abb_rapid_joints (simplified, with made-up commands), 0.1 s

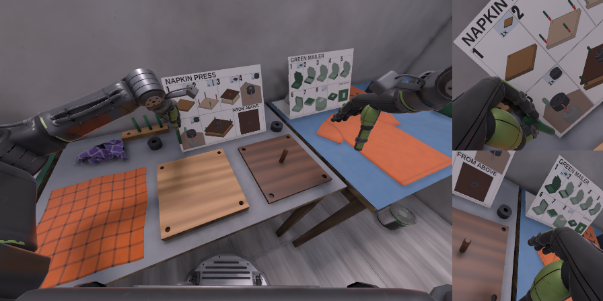R joints 62 72 -28 122 75 -97 40, 418 -334 228, 0 1 -100, 100 -1 0, 96, tips 15 -12 123, 21 106 124, 4 106 125, -13 107 122, -28 104 102. L joints 86 44 -75 106 55 -89 68, 542 184 147, 1 0 -100, -98 -18 -1, 4, tips 16 -37 124, 24 -54 125, 5 -57 125, -10 -41 57, -22 -41 52. Torso joints 330. Base. Head 0 48. Camera 99 -3 501, 67 0 -74, 0 -100 0
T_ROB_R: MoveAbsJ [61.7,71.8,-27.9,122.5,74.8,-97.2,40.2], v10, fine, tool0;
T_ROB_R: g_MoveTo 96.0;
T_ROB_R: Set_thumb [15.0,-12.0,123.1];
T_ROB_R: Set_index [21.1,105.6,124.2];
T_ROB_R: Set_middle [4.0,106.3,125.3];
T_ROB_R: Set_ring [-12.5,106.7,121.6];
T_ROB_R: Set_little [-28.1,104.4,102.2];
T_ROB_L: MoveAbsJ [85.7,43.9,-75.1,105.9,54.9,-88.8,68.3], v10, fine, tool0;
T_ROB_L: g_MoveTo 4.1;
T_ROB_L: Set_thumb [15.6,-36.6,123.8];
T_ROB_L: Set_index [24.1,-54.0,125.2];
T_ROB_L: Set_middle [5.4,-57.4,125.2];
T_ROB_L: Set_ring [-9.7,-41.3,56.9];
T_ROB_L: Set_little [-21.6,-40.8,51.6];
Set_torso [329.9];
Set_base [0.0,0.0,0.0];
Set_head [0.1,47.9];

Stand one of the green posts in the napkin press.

T_ROB_R: MoveAbsJ [61.2,72.0,-27.9,122.7,74.6,-96.7,40.3], v20, fine, tool0;
T_ROB_L: MoveAbsJ [85.9,34.2,-76.2,105.5,53.0,-93.9,75.8], v400, fine, tool0;
T_ROB_L: g_MoveTo 0.0;
T_ROB_L: Set_thumb [16.4,-48.5,119.9];
T_ROB_L: Set_index [22.7,-49.0,123.7];
T_ROB_L: Set_middle [5.8,-50.8,122.4];
T_ROB_L: Set_ring [-9.8,-41.4,56.6];
T_ROB_L: Set_little [-21.2,-40.7,51.7];
Set_torso [332.2];
Set_base [0.1,0.0,0.0];
